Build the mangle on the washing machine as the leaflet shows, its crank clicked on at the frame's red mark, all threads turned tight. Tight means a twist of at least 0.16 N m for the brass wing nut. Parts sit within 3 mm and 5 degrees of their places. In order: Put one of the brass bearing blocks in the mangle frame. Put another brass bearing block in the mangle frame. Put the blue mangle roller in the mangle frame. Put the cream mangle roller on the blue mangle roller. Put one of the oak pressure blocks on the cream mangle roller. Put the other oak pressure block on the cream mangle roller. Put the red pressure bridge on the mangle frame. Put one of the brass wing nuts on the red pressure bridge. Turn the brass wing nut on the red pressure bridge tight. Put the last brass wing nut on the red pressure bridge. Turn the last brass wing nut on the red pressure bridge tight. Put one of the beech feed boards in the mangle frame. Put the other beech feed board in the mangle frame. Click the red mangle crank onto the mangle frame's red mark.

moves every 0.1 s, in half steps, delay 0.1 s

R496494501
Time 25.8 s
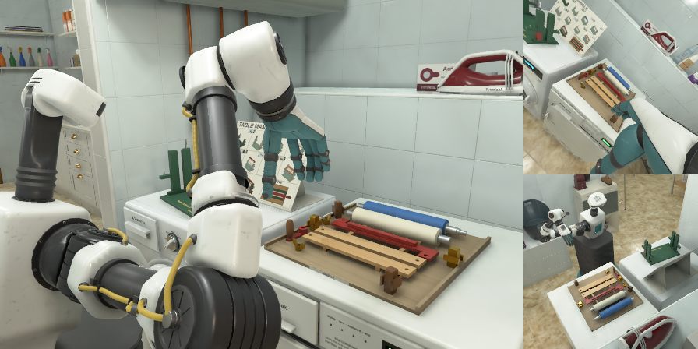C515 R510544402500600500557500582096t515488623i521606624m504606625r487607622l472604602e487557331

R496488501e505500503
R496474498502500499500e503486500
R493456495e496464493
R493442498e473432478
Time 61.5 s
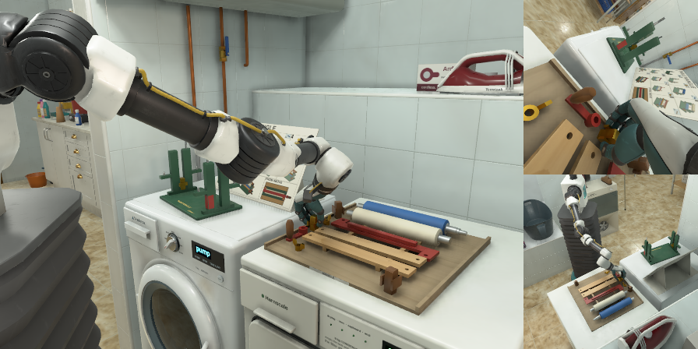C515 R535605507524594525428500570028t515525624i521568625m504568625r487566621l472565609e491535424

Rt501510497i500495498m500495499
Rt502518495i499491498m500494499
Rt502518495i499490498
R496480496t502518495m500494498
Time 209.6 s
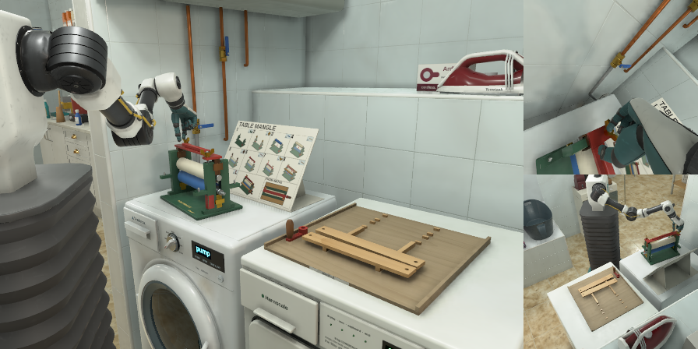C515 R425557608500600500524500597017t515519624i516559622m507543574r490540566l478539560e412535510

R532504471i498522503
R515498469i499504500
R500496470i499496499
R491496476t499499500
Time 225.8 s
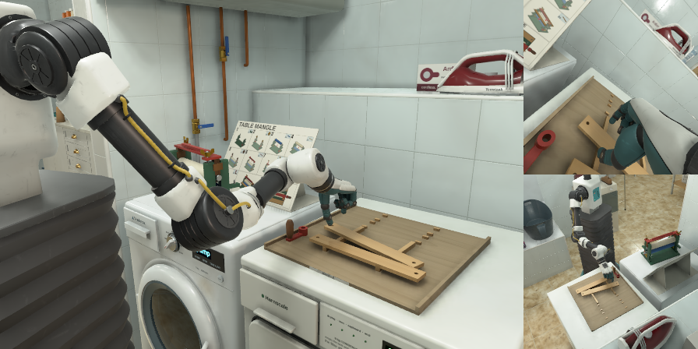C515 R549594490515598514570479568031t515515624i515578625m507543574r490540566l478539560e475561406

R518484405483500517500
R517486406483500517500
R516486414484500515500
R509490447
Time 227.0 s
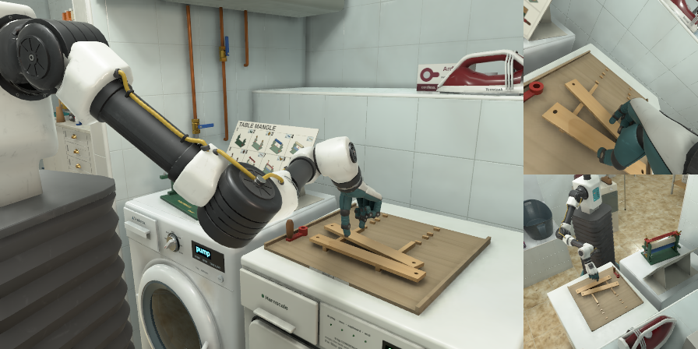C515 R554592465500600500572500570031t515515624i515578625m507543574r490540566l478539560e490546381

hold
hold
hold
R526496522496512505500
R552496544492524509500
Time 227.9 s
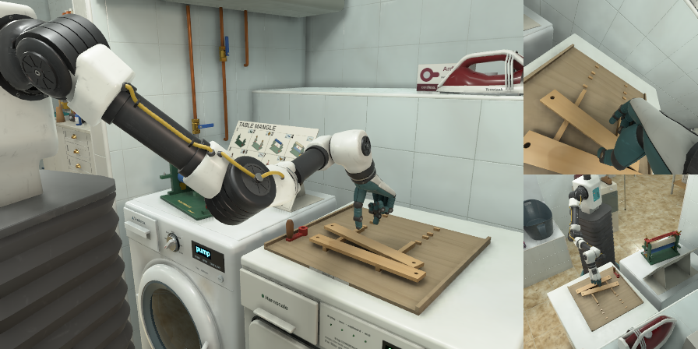C515 R566592475493600495582509556031t515515624i515578625m507543574r490540566l478539560e489548410

R498494499500502500500
R497494495
R497496497
R496516499
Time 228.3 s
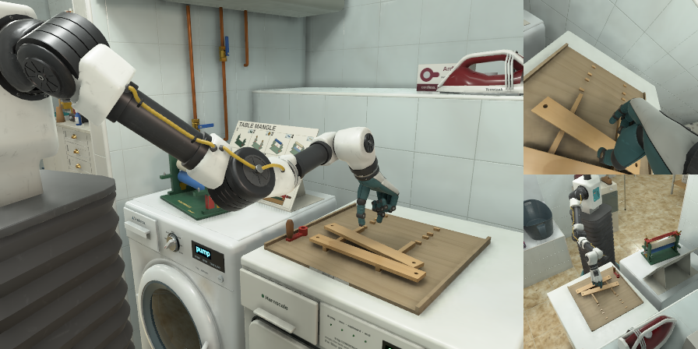C515 R567592477491599495584511553031t515515624i515578625m507543574r490540566l478539560e489546416

R493538499
R493550496
R493548496
R495540496
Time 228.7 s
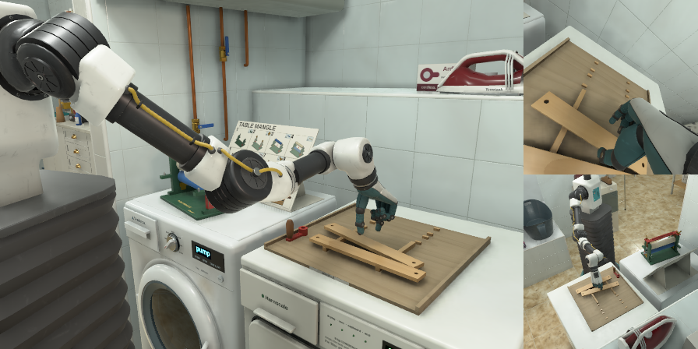C515 R567598477491599494584511553031t515515624i515578625m507543574r490540566l478539560e487548416

R495530496
R496516499
R496504499
hold
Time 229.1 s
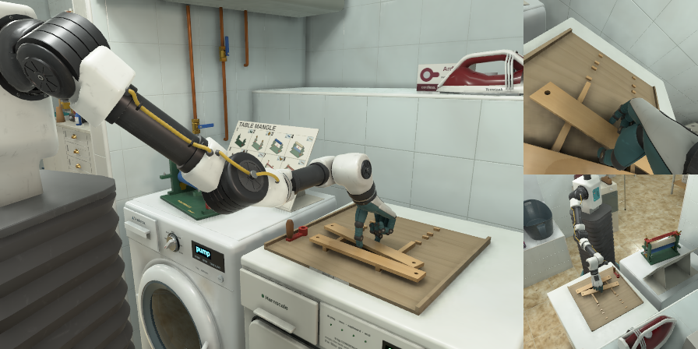C515 R566607476491599494584511553031t515515624i515578625m507543574r490540566l478539560e486549418

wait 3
R497494497
hold
R496494499
R496494499
hold
hold
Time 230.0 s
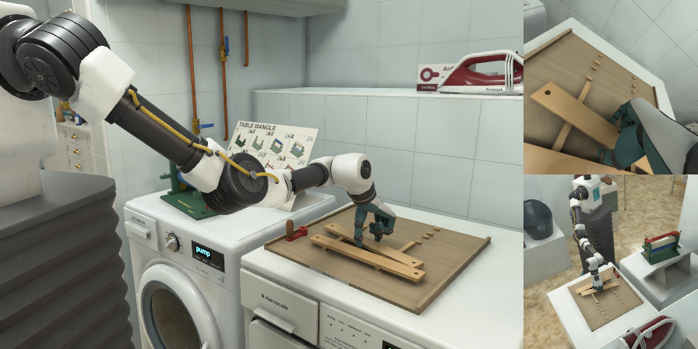C515 R566607476491599494584511553031t515515624i515578625m507543574r490540566l478539560e485549418

Rt500506500i500495500
hold
Rt500506500i500495500
Rt500504500i500494500
Rt500501500i500497500
Rt500507498i501492498m500500499r500500499l500500499
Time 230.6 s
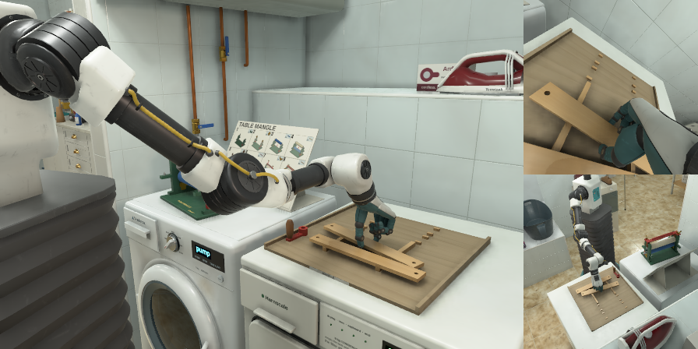C515 R566607476491599494584511553023t515521625i515574626m507543574r490540566l478539560e485549418

Rt501514497i502486497m500500497r500500497l501500497
Rt501518496i502483496
R497488497m500500497r500500497l501501497
R496468499i502483496m500500497r500500497l501501497
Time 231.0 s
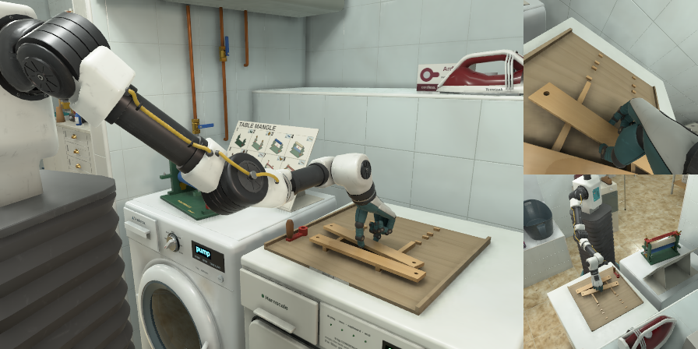C515 R566606476491599494584511553021t515522624i515572625m507543571r490540563l479539557e485549418

R496446499t502517496m500500497
R496422499m500500497r500500497l500500498
R497406497
R497398497m500500497r500501497l500500498
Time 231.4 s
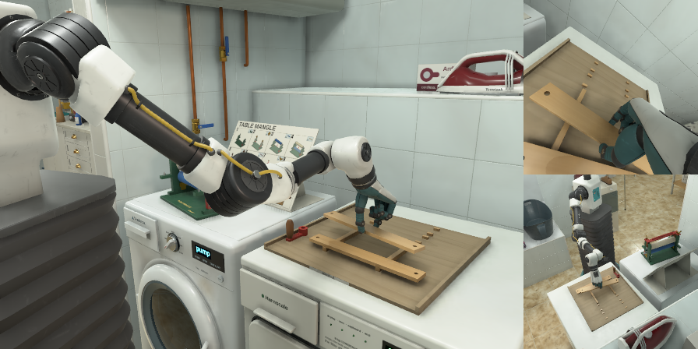C515 R566594476491599494584510553021t515522624i515572625m507543567r490540560l479540554e487548414

R496394499
R497388500
R497384500t501517496m500501498r500501499l500501499
R497384500
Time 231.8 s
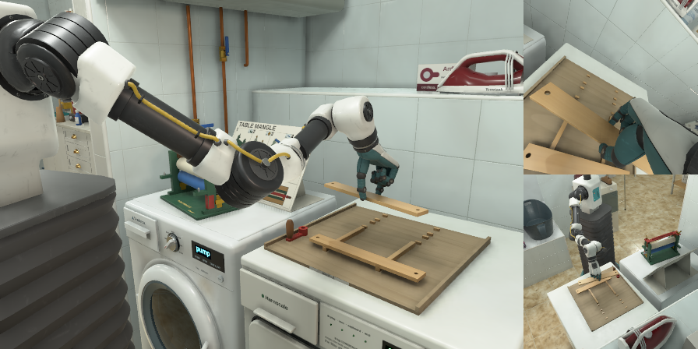C515 R566575476491599494584510553021t515522624i515572625m507543565r490541557l479540552e492543412

R496382499
R497382497m500501499r499501499l500501499
R497400497
R496444499
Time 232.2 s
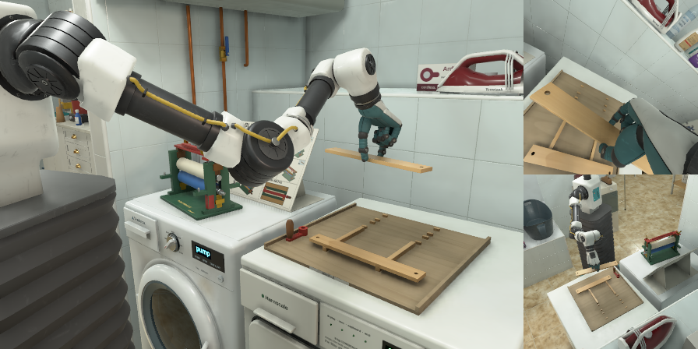C515 R566548476491599495584510553021t515522624i515572625m507545563r490542556l478541551e497535416

hold
hold
hold
hold
hold
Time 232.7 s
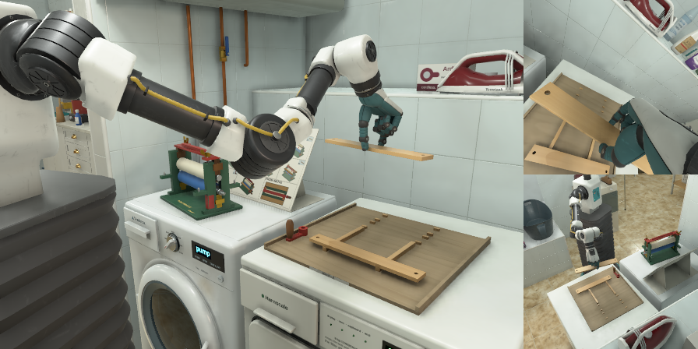C515 R566544476491599494584511553021t515522624i515572625m507545562r490542556l478542551e498532418

hold
hold
R497496500 B500501502
B502506511
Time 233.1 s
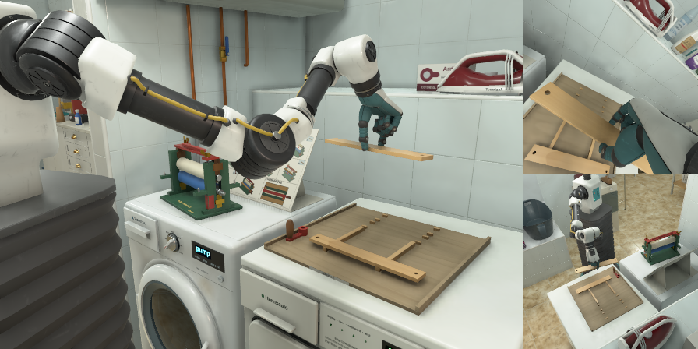C515 R566544476491599494584511553021t515522624i515572625m507545562r490542556l478542551e498532418

B504514525
B506522539
B508530552
B509535562
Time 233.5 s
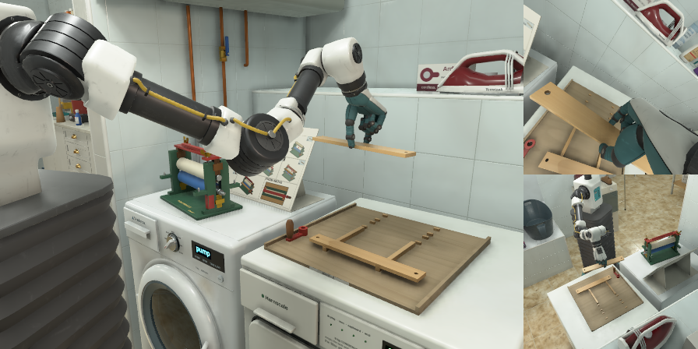C515 R557544491491599494580510559021t515522624i515572625m507545562r490542556l478542551e493532429

B510538568
B510540572
B510540572
B509539570
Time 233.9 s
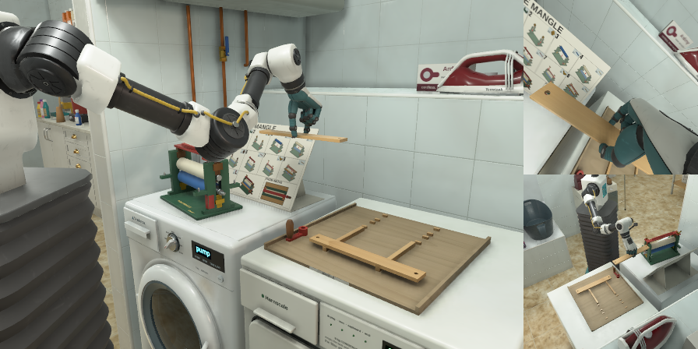C515 R523544535493599492567511574021t515522624i515572625m507545562r490542556l478542551e473532460

B509536564
B508531554
B506524542
B504516529
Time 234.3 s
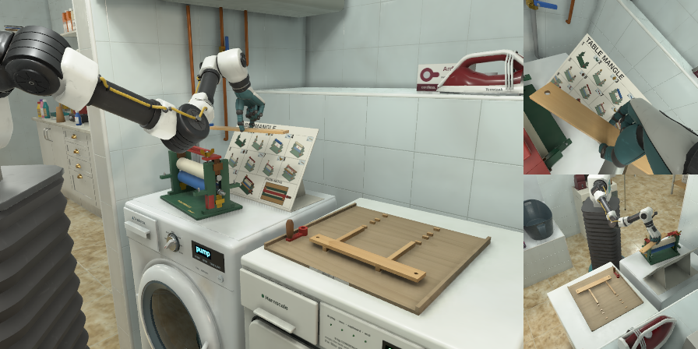C515 R483544568495599491551511585021t515522624i515572625m507545562r490542556l478542551e449532485

B502507515
R504498494
hold
hold
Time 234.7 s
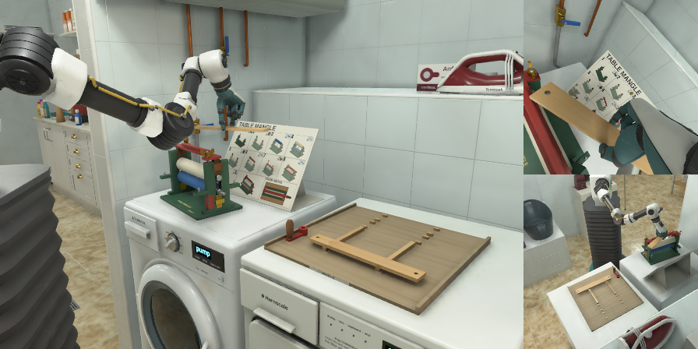C515 R471544576495599491546511588021t515522624i515572625m507545562r490542556l478542551e442532491

hold
hold
hold
hold
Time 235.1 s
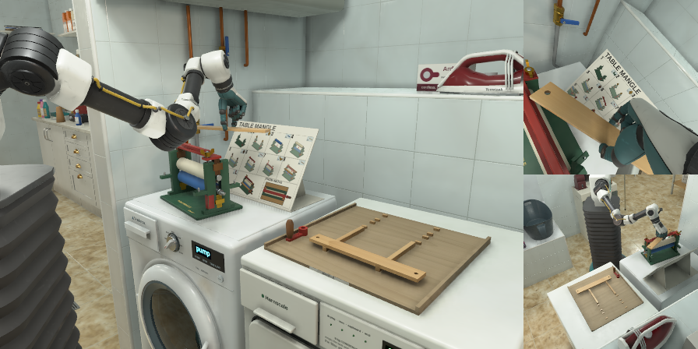C515 R472544576495599491546510588021t515522624i515572625m507545562r490542556l478542551e442532491

hold
R489498510497512503500
R475498526495524504500
R463496534493530505500
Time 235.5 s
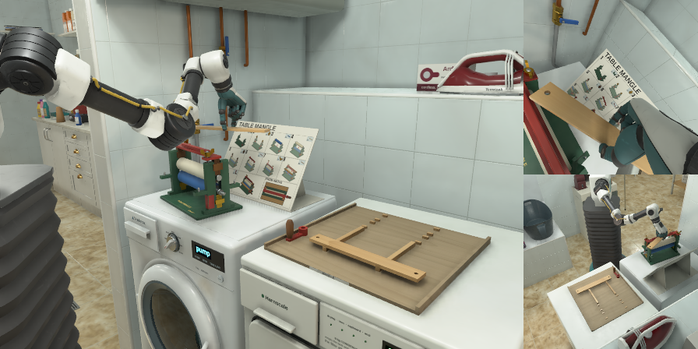C515 R471544576494599490549512586021t515522624i515572625m507545562r490542556l478542551e440532493

R465496534493530505500
R467498531494530506500
R470498530494530506500
R472498529493530505500
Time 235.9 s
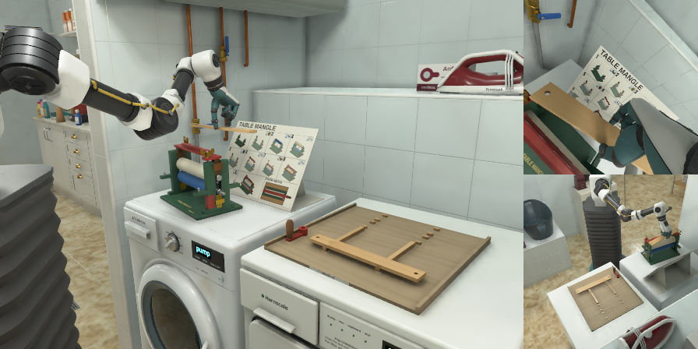C515 R464545584487598487566518572021t515522624i515572625m507545562r490542556l478542551e427527505

R472496527495528504500
R480496516496516501500
R491496503500506500500
hold
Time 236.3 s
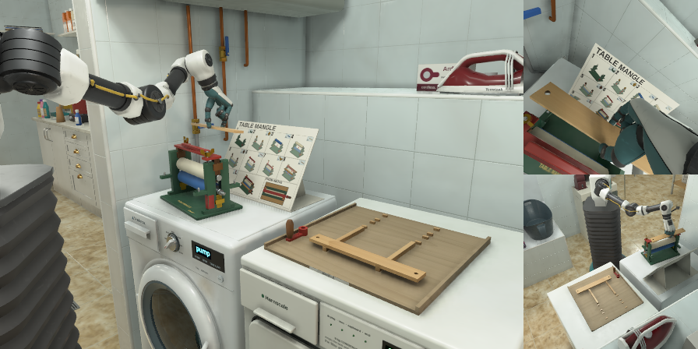C515 R459545590481597486578524558021t515522624i515572625m507545562r490542556l478542551e419518512

hold
hold
hold
R495528504
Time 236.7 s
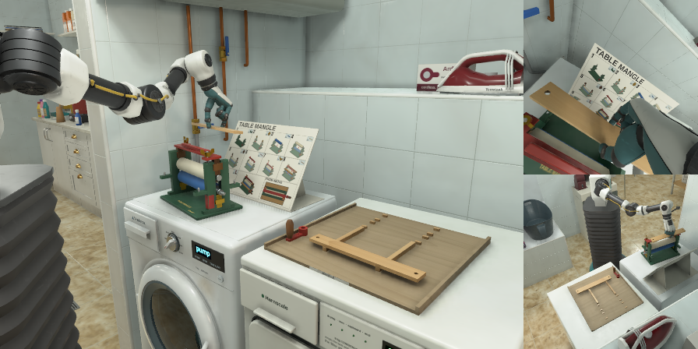C515 R459545590481597487578523558021t515522624i515572625m507545562r490542556l478542551e419519512

R493564509
R494586506
R496588501500500500500
R494588496
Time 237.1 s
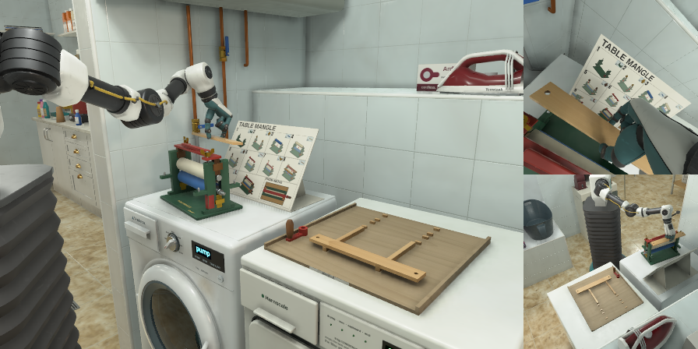C515 R458555592481597486578523558021t515522624i515572625m507545562r490542556l478542551e417522511

R491582493
R487570488
R486558486
R490544489
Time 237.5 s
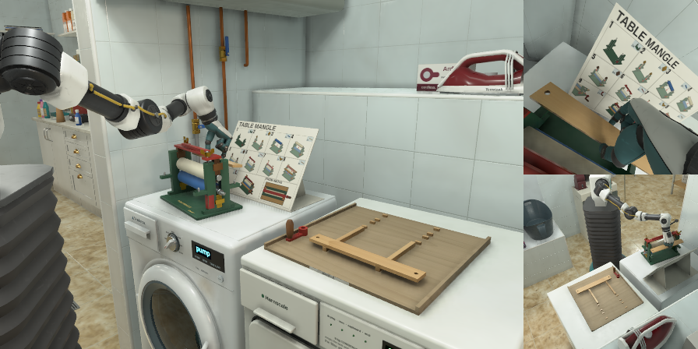C515 R457574591481597486578524558021t515522624i515572625m507545562r490542556l478542551e416529508

R494530494
R497514497
hold
hold
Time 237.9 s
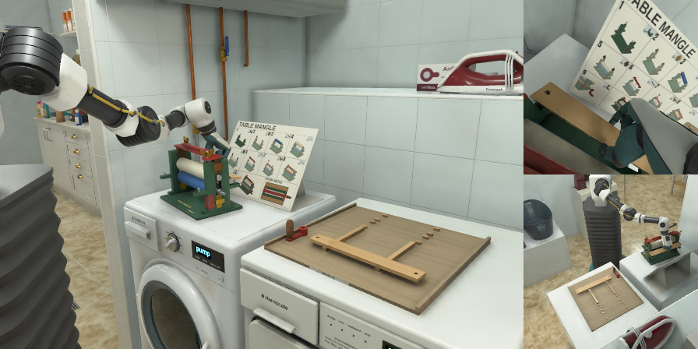C515 R455584590481597486578524558021t515522624i515572625m507545562r490542556l478542551e416533507

hold
Rt500517496r500501500
hold
R499494496
hold
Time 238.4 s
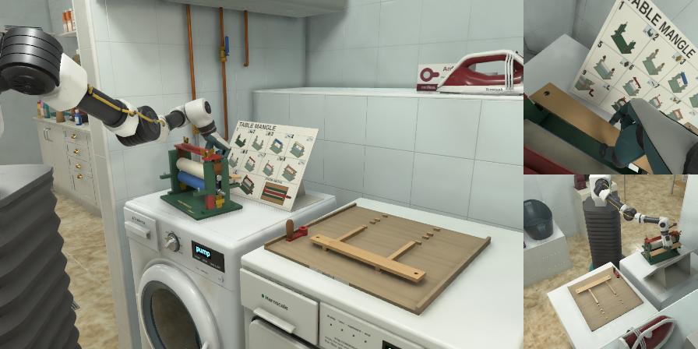C515 R456584590481597486578524558021t514522624i515572625m507545562r490543556l478542551e416533507

hold
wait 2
R497498497500502500500
R497500497500504500500
R497502497
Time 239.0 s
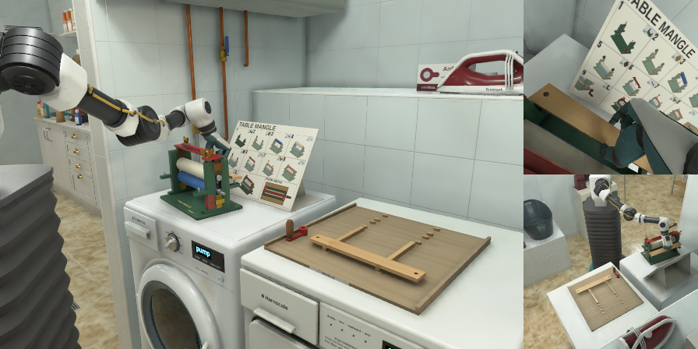C515 R456584590481597486578524557021t514522624i515572625m507545562r490543556l478542551e415532507

R499502496
R499500496
R497500497
R496502495
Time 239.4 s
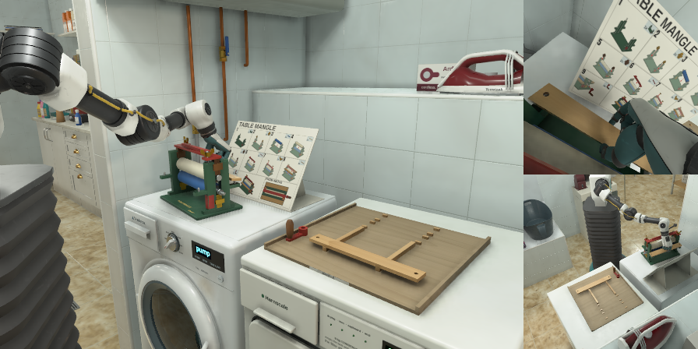C515 R456585590481597486579524556021t514522624i515572625m507545562r490543556l478542551e415532507

R496504495
R499506496
R499504496
hold
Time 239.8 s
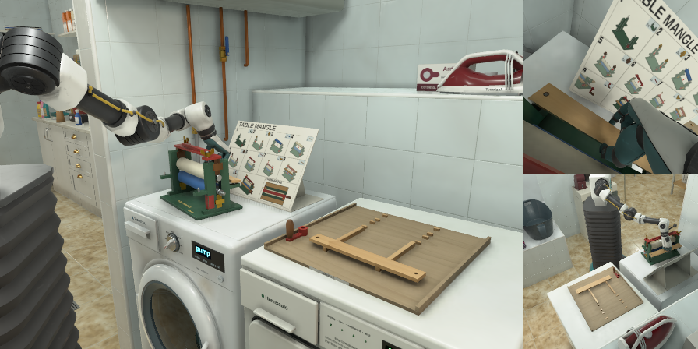C515 R455587590481597486579524557021t514522624i515572625m507545562r490543556l478542551e415532507

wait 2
Rt502517496
Rt501509498i501490498
Rt500501500i500499500
Rt500498500i500502500
Rt500496500i500504500
Rt500495500i500505500m500499502r500499502l500499501
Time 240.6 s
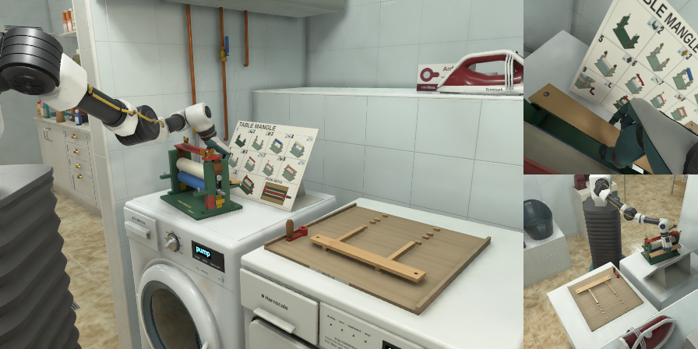C515 R456587590481597486579524557024t514521624i515574625m507545562r490543556l478542551e415532507

Rm500499507r500497503l500499504
R497496497m500499508r500498506l500499503
Rt501499500m500499507r500499505l501499505
R499482498m499500505r500499504
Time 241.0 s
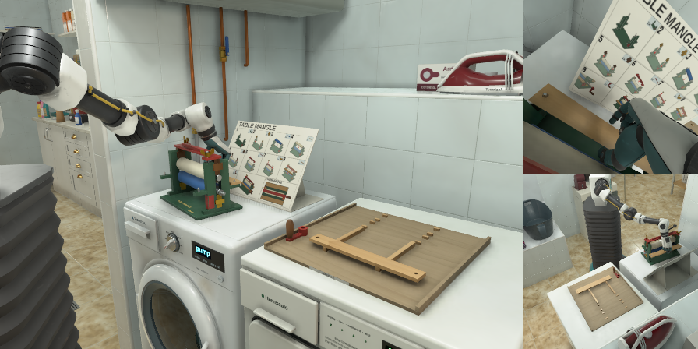C515 R456587590481597486579524556030t514516624i515578625m507544569r490540560l478541554e415532507

R504452499r500499503l500500503
R507422502r500500502l500500502
R507404502m500500501r500500502
R507392502r500501502
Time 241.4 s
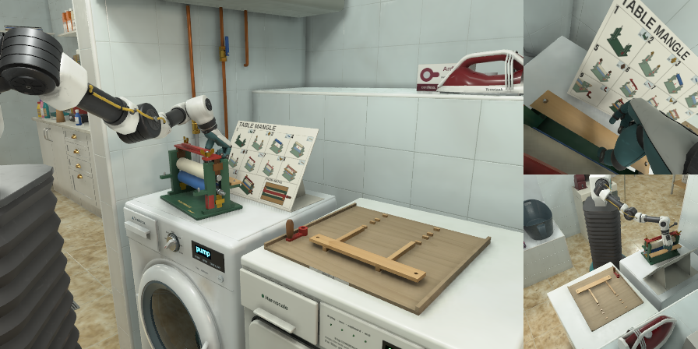C515 R457579591481597487579523557030t515516624i515579625m506544573r490540564l478540558e416530508

R508388504l501500501
R508388504
R505390502
R504410501l500499501
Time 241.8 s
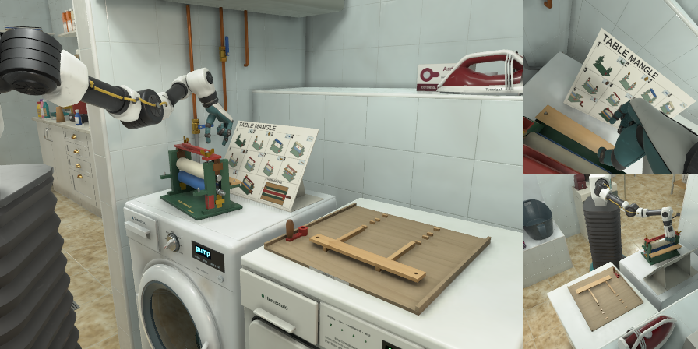C515 R459556592481597487579523557030t515516624i515579625m506543574r490540566l479540559e417520512

R501452497
R499484496
hold
hold
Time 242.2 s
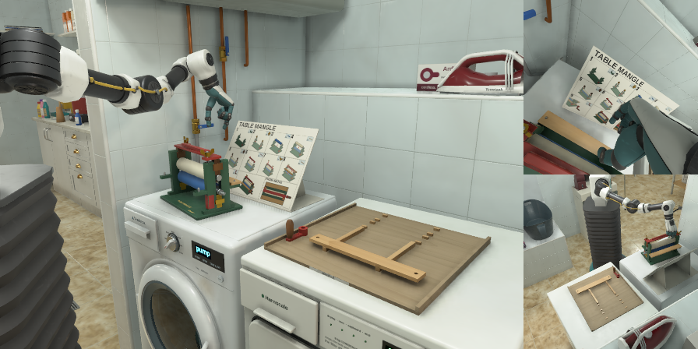C515 R460545593481597486579524557030t515516624i515579625m506543574r490540566l479539560e417513514

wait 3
R497498497
hold
R497496497
hold
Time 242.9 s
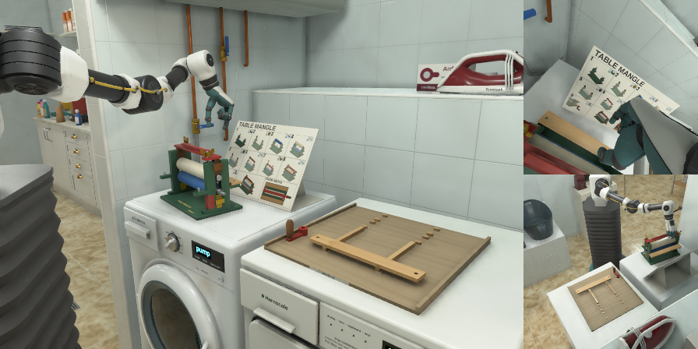C515 R460545593481597486579524557030t515516624i515579625m506543574r490540566l478539560e417512514

hold
B498498496
B494494489
B489489481
B484484473
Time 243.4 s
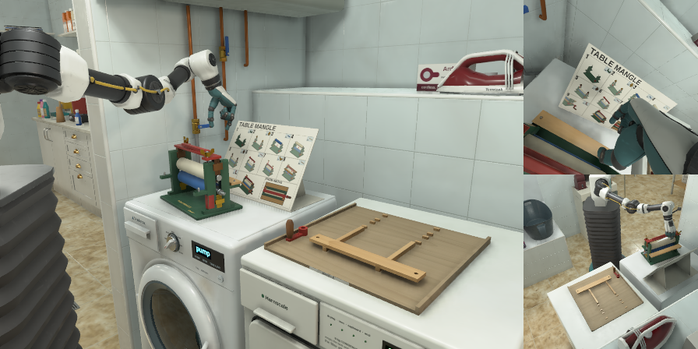C515 R464545590481597487580523555030t515516624i515579625m506543574r490540566l478539560e419512513

B479480466
R501496491 B476477460
B473474455
B470471450
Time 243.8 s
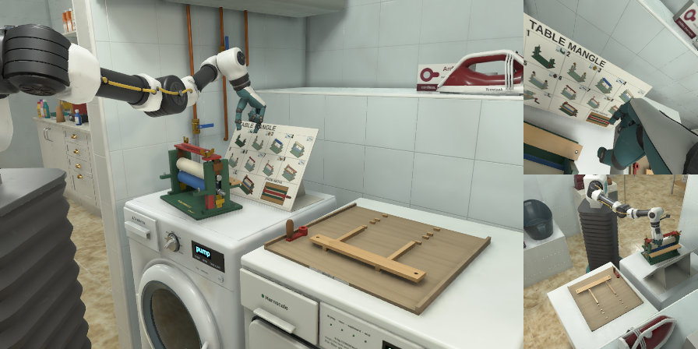C515 R488545571479597489585524547030t515516624i515579625m506543574r490540566l478539560e437513497

B468470448
B467470447
B467470445
B468470446
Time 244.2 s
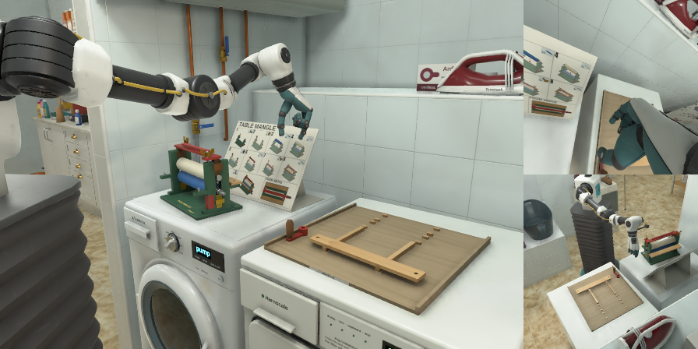C515 R522545535478597492591524534030t515516624i515579625m506543574r490540566l478539560e460513470

B469471449
B472474454
B474476457
B478479463
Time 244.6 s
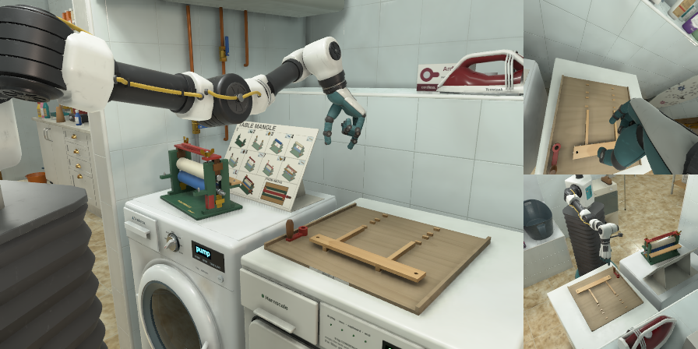C515 R552545490477597496596524518030t515516624i515579625m506543574r490540566l478539560e478513440

B483483470
B487487478
B491492486
B497497494
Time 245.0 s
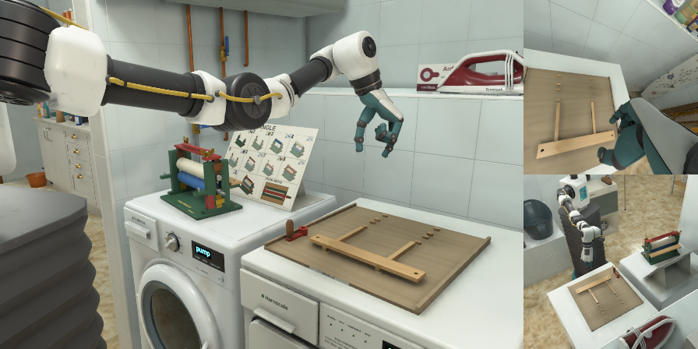C515 R564545466476597498597524509030t515516624i515579625m506543574r490540566l478539560e487513421

hold
hold
hold
hold
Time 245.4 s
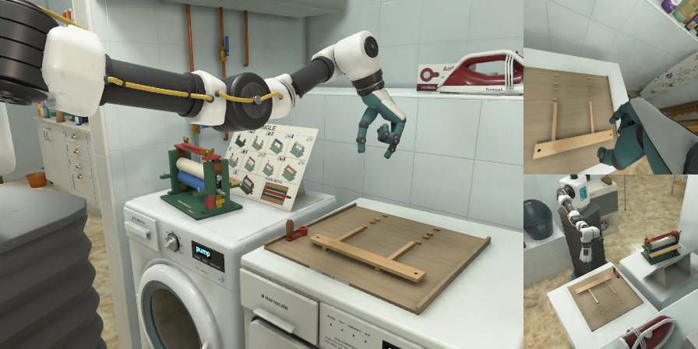C515 R564545466477597498597524509030t515516624i515579625m506543574r490540566l478539560e488513419

hold
hold
hold
hold
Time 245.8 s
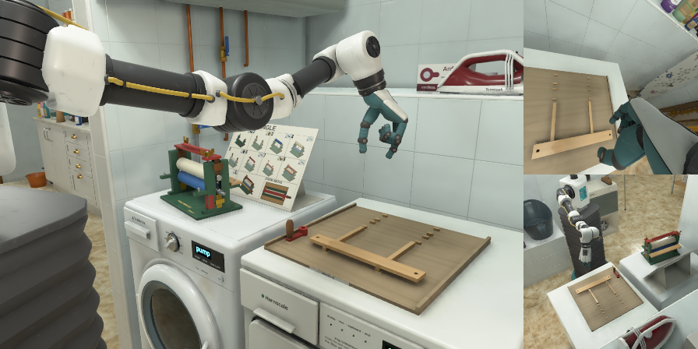C515 R565545465476597498597524509030t515516624i515579625m506543574r490540566l478539560e488513418

R490526497502488494500
R485556493505476488500
R483572489507470485500
R485566490507470485500
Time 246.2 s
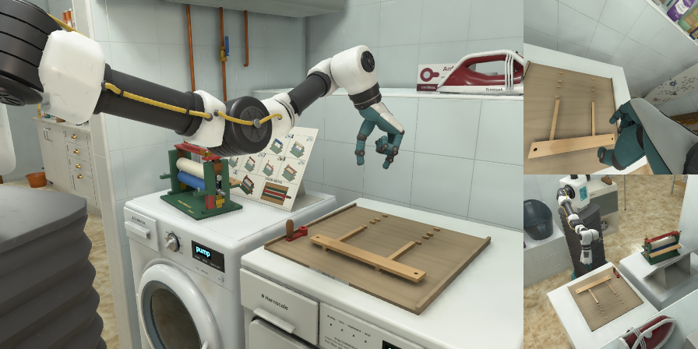C515 R563553464482598498596518520030t515516624i515579625m506543574r490540566l478539560e488522414

R482568490507470485500
R481568492507472485500
R482570493507472485500
R484568494506472487500
